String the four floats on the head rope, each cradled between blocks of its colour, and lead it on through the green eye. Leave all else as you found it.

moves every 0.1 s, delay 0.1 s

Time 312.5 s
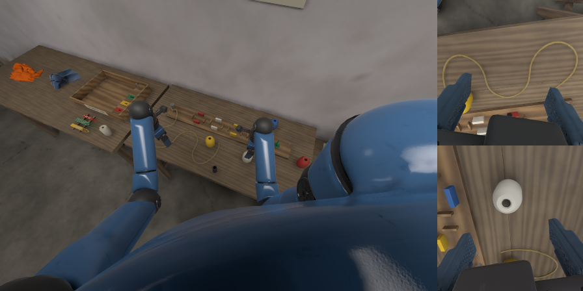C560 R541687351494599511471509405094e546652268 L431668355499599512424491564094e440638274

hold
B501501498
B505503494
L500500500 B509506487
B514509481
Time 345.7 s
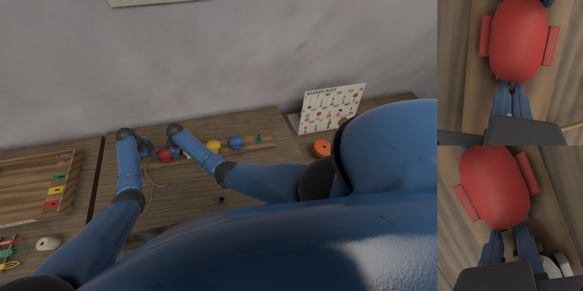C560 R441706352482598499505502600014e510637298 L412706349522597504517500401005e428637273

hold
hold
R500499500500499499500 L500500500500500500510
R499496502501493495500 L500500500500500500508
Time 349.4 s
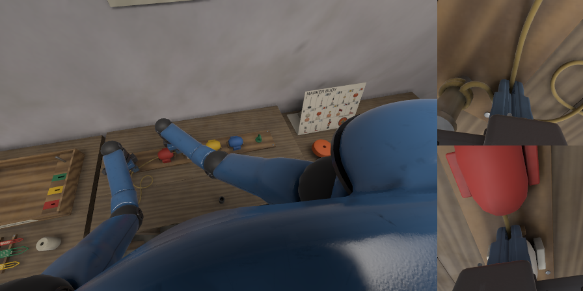C560 R446702355509600500481502598005e500629304 L388709331500600500560500420005e426643261

hold
R501499500500500500513 L502498502500501500500
L502497503501502500500
R500500500 L502498503
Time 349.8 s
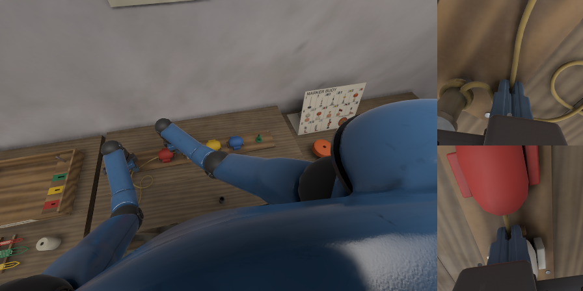C560 R446702355509600500481502598005e500629304 L388709331500600500559500419005e426643261

L504499504500502500500
L509498511501504499500
R500497500 L515496518502505497500
R500485500 L522495522504508492500
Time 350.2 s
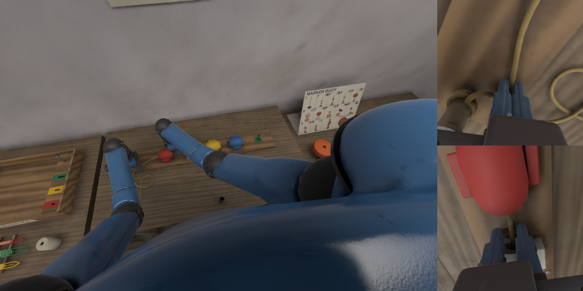C560 R446702356509600500481502598018e500629304 L391708335501600501555501416005e427642263

R502473501500500501532 L528495524507511487500
R516473508500500502500 L530496522510512483500
R533479516500500503500 L531497518510512480500
R546488522499500504500 L529498514508511482500
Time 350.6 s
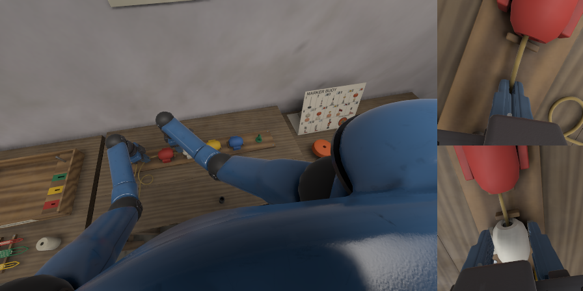C560 R451692358507600500480501598050e504632303 L404706345523597510540500408005e426640267

R550496524499500504500 L525499510505509487500
R544500521500500504500 L515499506502505493500
R532500516
R516500508500500501500
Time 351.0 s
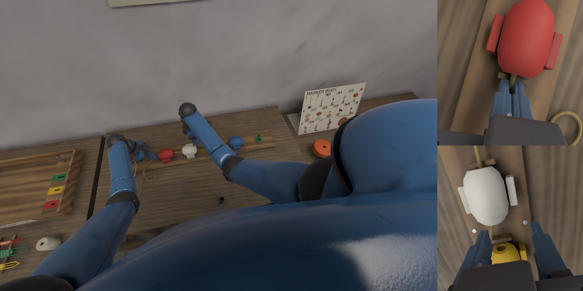C560 R468690366501600500480500598050e516638303 L412706349540591513530500405005e423637271

R505500501
R500499499
hold
hold
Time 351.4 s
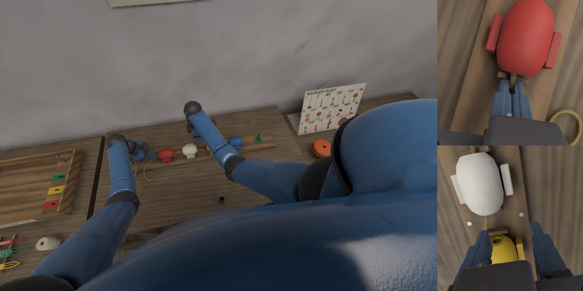C560 R473690369500600500480500598050e519639304 L412706349540591513530500405005e423637271

hold
L501500500
hold
hold
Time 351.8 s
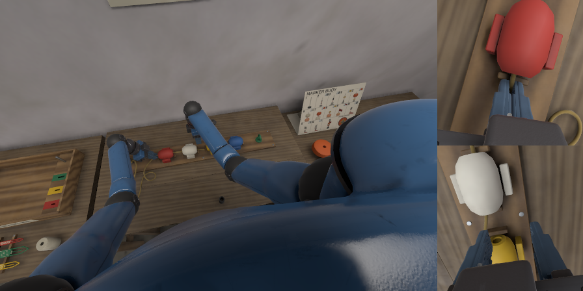C560 R473690368500600500480500598050e519639304 L412706349540591513530500405005e423637271

hold
hold
R502509489499507499500
R505518478497514499500
R505522476497515499500
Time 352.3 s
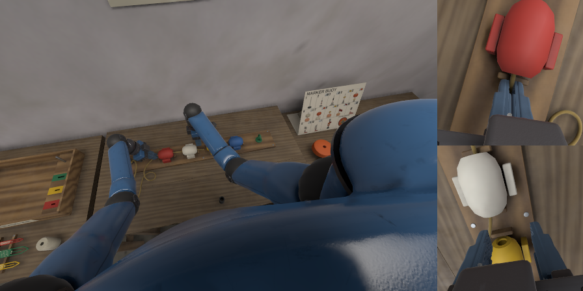C560 R473693365501600498488502599050e519639302 L412706349540591513530500405005e423637271

R504523481498512499464
R502524489498507499500
R501521497499502500500
R500512500
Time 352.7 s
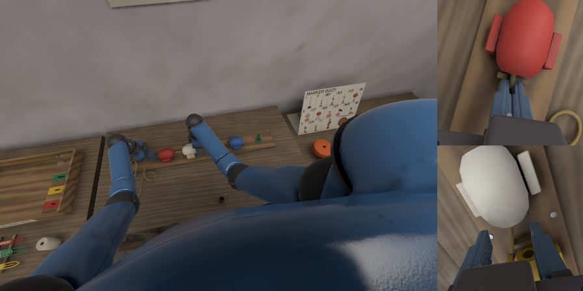C560 R475703359501600495503505600050e521642298 L412706349540591513530500405005e423637271

R500504500
hold
R500499499500500500484
hold
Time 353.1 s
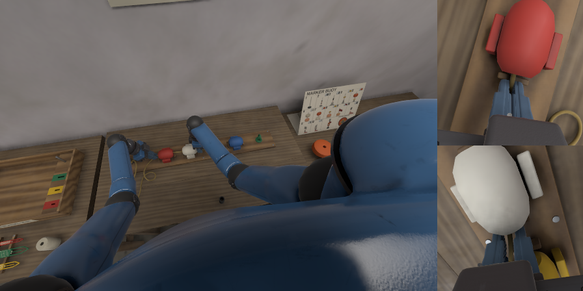C560 R475705359501600495502505600014e522642297 L412706349540591513530500405005e423637271

hold
hold
L500500500500500500510
L500500500500500500508
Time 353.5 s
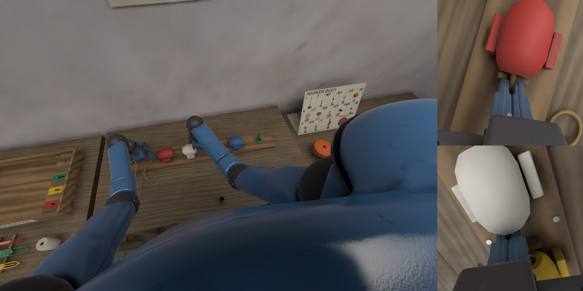C560 R475705358501600495502505600005e522642297 L412706349540591513530500405005e423637271

hold
hold
hold
hold
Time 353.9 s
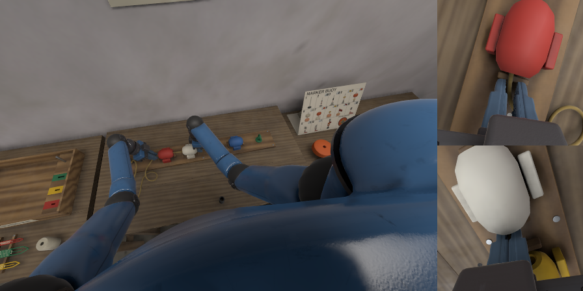C560 R475705359501600495502505600005e522642298 L412706349540591513530500405013e423637271

hold
hold
R501500503500493500500 L496501498500499500500
R503500506500486501500 L491504496500498502500
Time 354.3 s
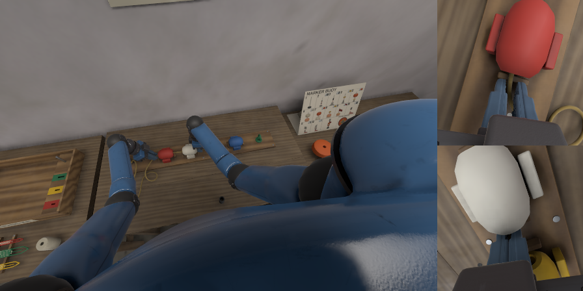C560 R475705358501600495502505600005e522642297 L412706349540591513530500405013e423637271

R504500507500485501500 L487505494499496506500
R504501506500488500500 L483503493497493510500
R505500504501494500500 L477502489494490515500
R507499502 L472502484491489518500
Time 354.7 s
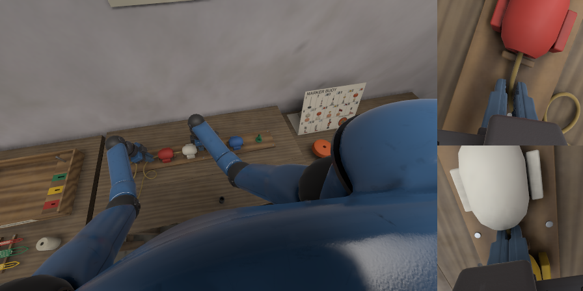C560 R476706361501600495481505598005e522642299 L405708346528595512538501408013e424638269

R508499501 L470502478490488518500
R507500501 L471502474491488516500
R504500501 L473502471494488510500
R502500500 L476501472497490504487
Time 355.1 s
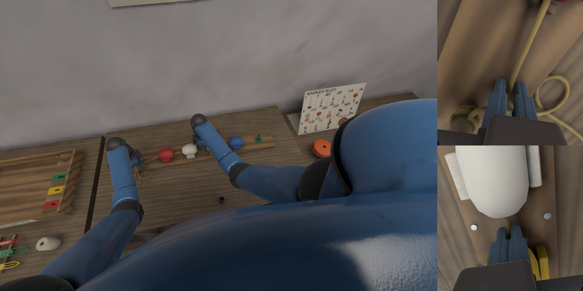C560 R479705362501600496481505598005e523642299 L392709336502600502555500416013e426641265

L486500483499495502500
L497500496
hold
hold
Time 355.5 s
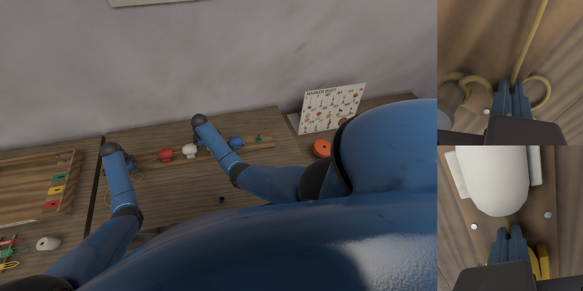C560 R480705362501600496481504598005e524643299 L387709330500600501560501420005e426643260

hold
hold
hold
hold
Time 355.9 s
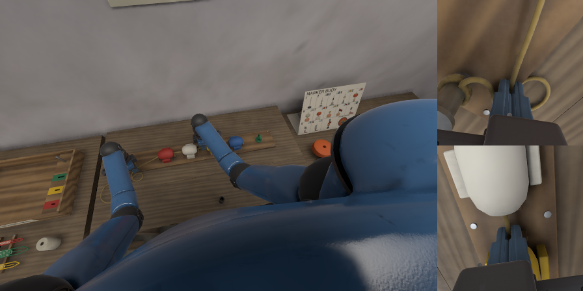C560 R479706362501600496481505598005e523642298 L387709330500600500560501420005e426643260

R500500500500499500513 L501499501
L502498503500501499500
L502498504500502499500
L503499505500502500500
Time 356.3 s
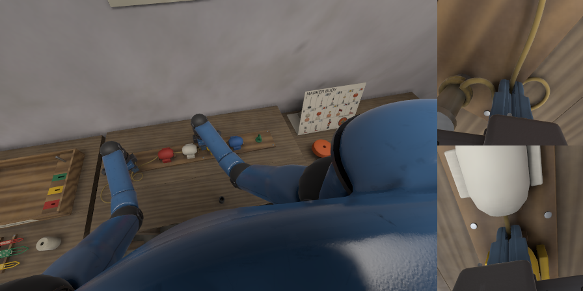C560 R479706362501600496480505598005e523642298 L388709331500600500559500420005e426643261

L509498512501504499500
R500497500 L516496519502506497500
R500488500 L522495523504508493500
R500478500499500500532 L527495525507511488500
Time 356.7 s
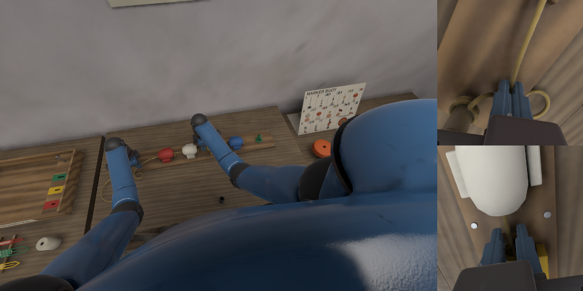C560 R479704362501600496480504598018e523642299 L393708337504600502553500415005e426642264

R503469502500500500500 L531495523509512483500
R509466505 L532496519510512480500
R524477511501500500500 L529498515509511482500
R538491519501500501500 L525499510506509486500
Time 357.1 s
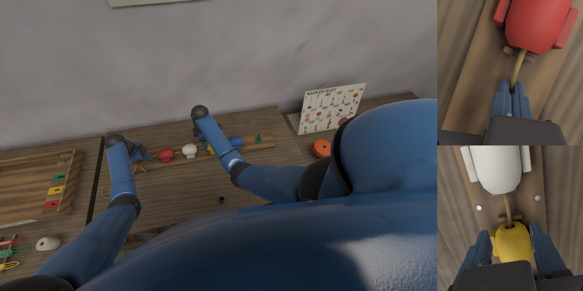C560 R483691364501600496480504598050e524642299 L407706347531594512537500407005e424639269

R544498522502500501500 L515499506503506492500
R543499521 L506499502
R535499517502500500500
R524499512
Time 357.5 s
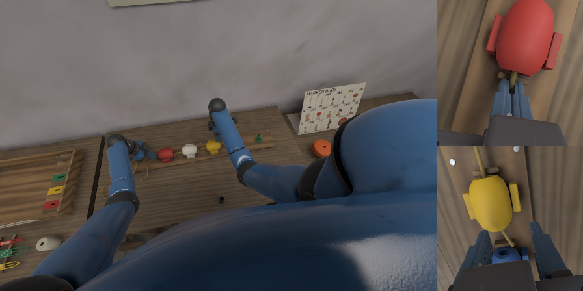C560 R501690373500600498480501598050e530643300 L412706349541590513530500405005e423637271

R512500505 L499500499
R503500501
hold
hold
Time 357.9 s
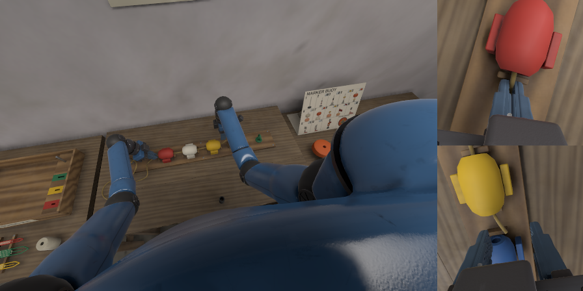C560 R506690375500600499480501598050e533643301 L412706349541590513530500405005e423637271

hold
hold
hold
hold
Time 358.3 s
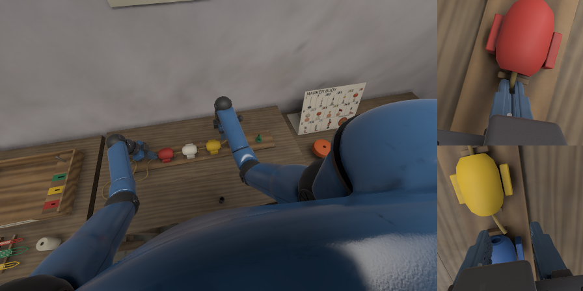C560 R506690375500600499480501598050e533643301 L412706349541590513530500405005e423637271

R502509493498491500500
R504519486497482500500
R504524486497484500500
R503523491498489499464
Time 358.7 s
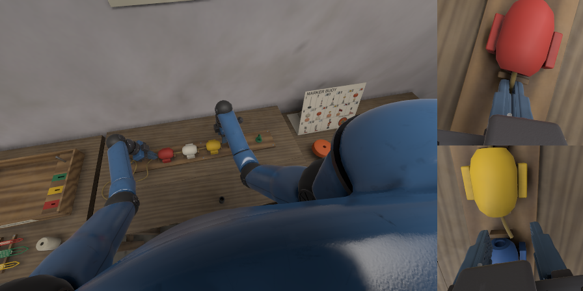C560 R507694372500600497467503594050e534644299 L412706349541590513530500405005e423637271

R501522495499494499500
R500519498500498500460
R500511500500500500460
R500503500500500500470
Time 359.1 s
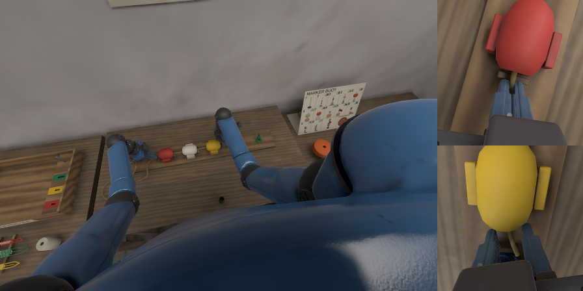C560 R507705369501600495457505590023e534645298 L412706349541590513530500405005e423637271

hold
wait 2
L500500500500500500510
L500500500500500500508
hold
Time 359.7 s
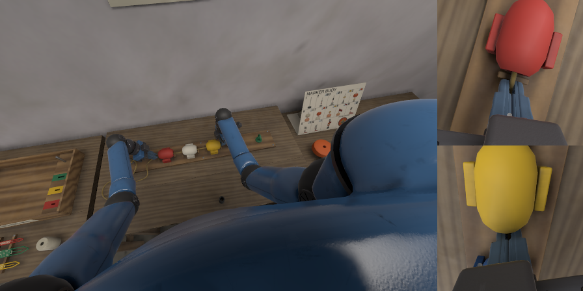C560 R507705370501600495457505590005e534645298 L412706349541590513530500405005e423637271

hold
hold
hold
hold
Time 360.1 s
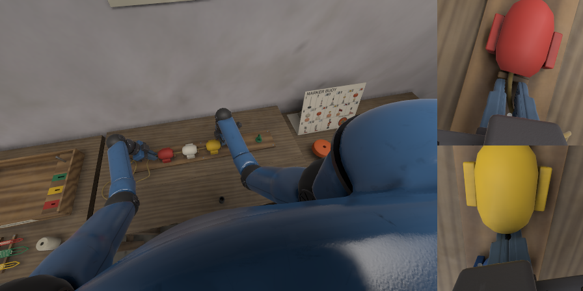C560 R507705370501600495457505590005e534645298 L412706349541590513530500405015e423637271

hold
hold
hold
hold
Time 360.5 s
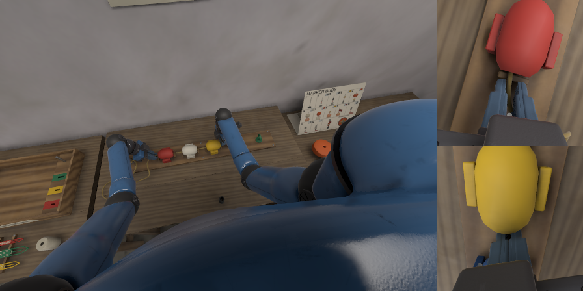C560 R507705370501600495457505590005e534645298 L412706349541590513530500405013e423637271

R502500498500507500500 L497501499500499500500
R504501496501514500500 L492503497499498501500
R506501495501516500500 L486504494497495506500
R506500496500514499500 L481504491496492512500
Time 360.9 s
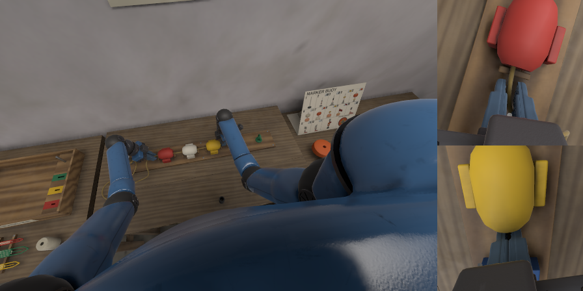C560 R508705369501600496470504595005e535646296 L409707348539591513532499405013e422637271

R507500497500509499500 L476504487494490517500
R507500500500503500500 L472503483491489519500
R507500501 L470502478491488518500
R507500502 L470502474492488515500
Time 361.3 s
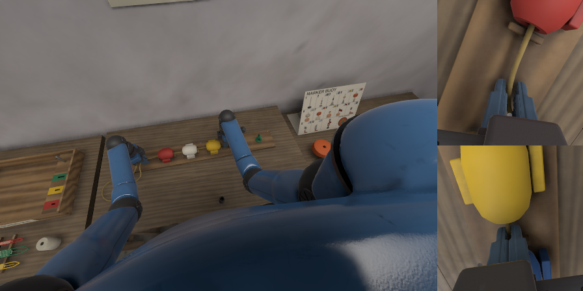C560 R511706368501600495480505598005e536646295 L398709342513599507547500412013e425640267

L473501471494488509500
L477500472497490504487
L487501483
L497500497499499500500
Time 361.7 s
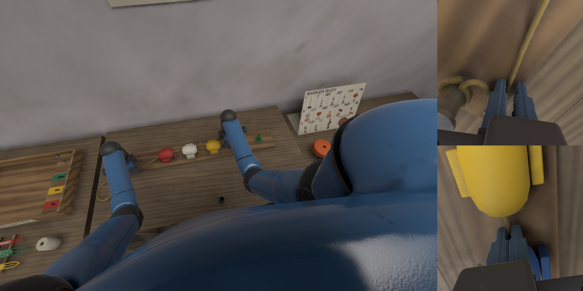C560 R513706368501600495480505598005e537646295 L387709330500600500561500420013e426643261

hold
R501500501
hold
hold
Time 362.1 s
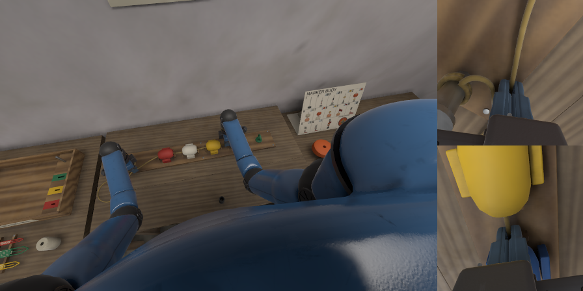C560 R513706368501600495480505598005e537646295 L387709330500600499561499421005e426643261

hold
hold
R500500500500500500513 L501499501501501501500
L502498503
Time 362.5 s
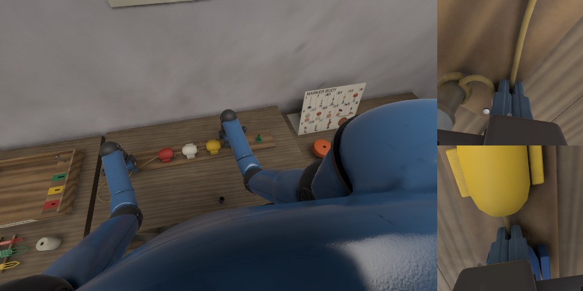C560 R513706368501600495480505598005e537646295 L387709330500600500561500420005e426643261

L503499503500501500500
L504499504500502500500
L509498511501504499500
R500498500 L516496519502507497500
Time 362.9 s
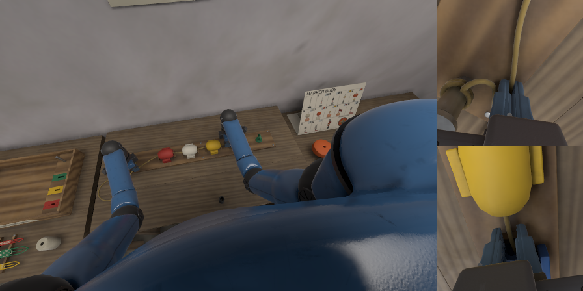C560 R513706368501600495480505598018e537646295 L389709332500600501558501419005e426643261

R500488499 L523495525504509493500
R500477500500500500532 L528495526507511488500
R503469502 L530495524510512483500
R509466505 L531497519510513480500
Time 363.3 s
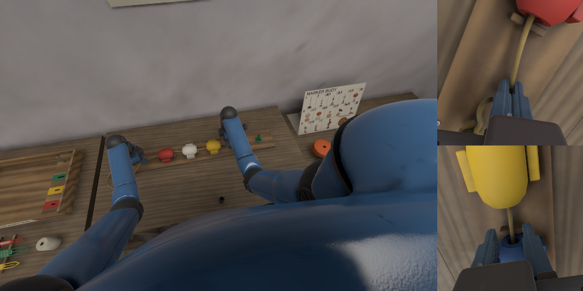C560 R513699368501600495480505598038e536646295 L399707342514599507545500411005e426640266

R524476512501500500500 L529498514508512482500
R538490519502500500500 L526499510506509486500
R544498522502500500500 L516499506503505492500
R543500522502500500500 L506499502
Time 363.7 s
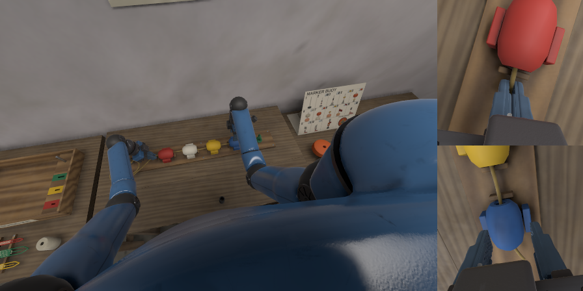C560 R526690375501600497480503598050e539645298 L412706349539591513531501405005e424638270

R535499517502500500500
R524499511502500500500
R512499506
hold
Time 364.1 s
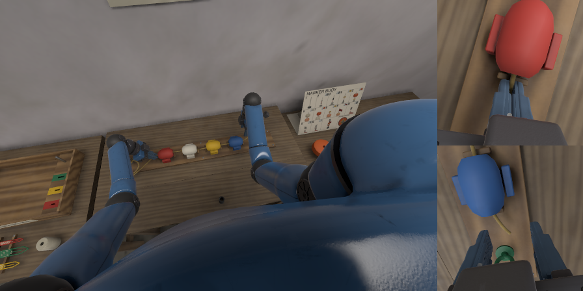C560 R539690381500600500480500598050e544644302 L412706349540591513530501405005e423637271

hold
hold
hold
hold
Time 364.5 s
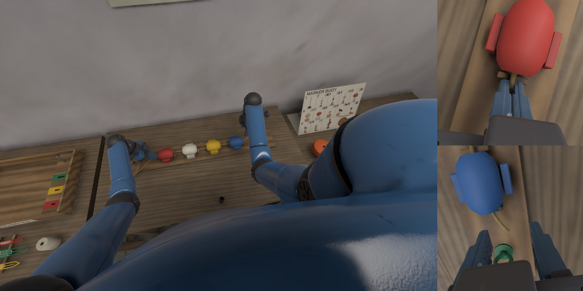C560 R539690382500600500480500598050e544644303 L412706349540591513530500405005e423637271

hold
hold
hold
hold
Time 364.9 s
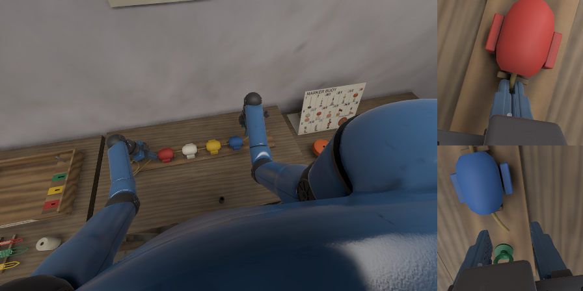C560 R539690382500600500480500598050e544644303 L412706349540591513530500405005e423637271

hold
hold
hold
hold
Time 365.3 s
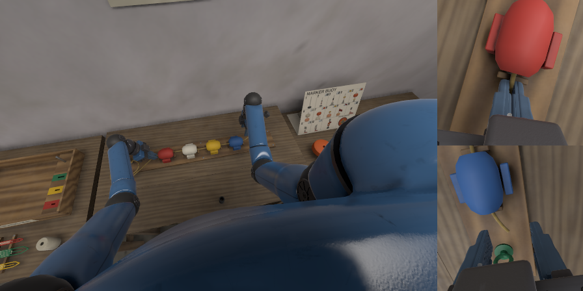C560 R539690382500600500480500598050e544644303 L412706349540591513530500405005e423637271

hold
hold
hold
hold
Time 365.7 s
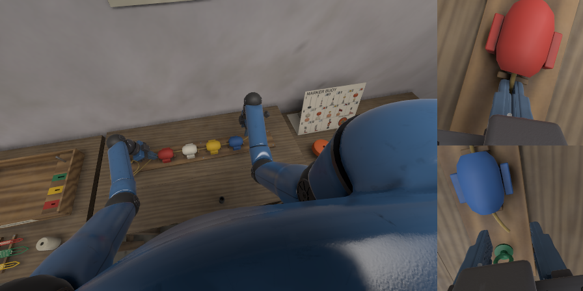C560 R539690382500600500480500598050e544644303 L412706349540591513530500405005e423637271

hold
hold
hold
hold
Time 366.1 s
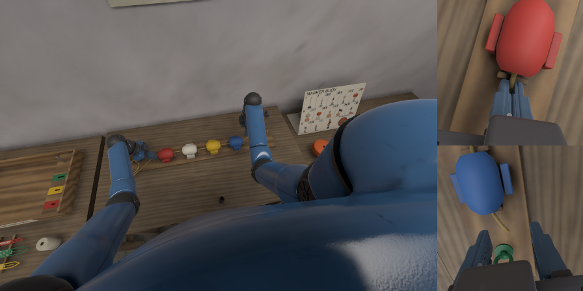C560 R539690382500600500480500598050e544644303 L412706349540591513530500405005e423637271

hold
R502511493497492506500
R504522487495483512500
R504525488495484512500
R503524492496489509464
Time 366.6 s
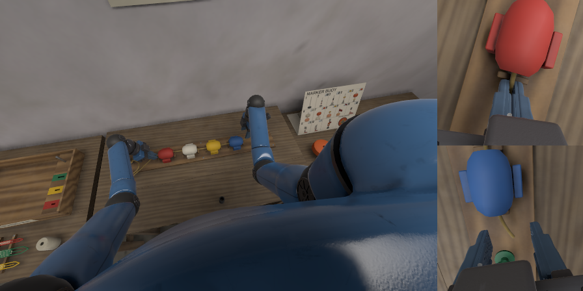C560 R540693380494600497472502596050e546644302 L412706349540591513530500405005e424637271

R502523495498494504500
R500520498500498501460
R499511500500499500460
R500503500
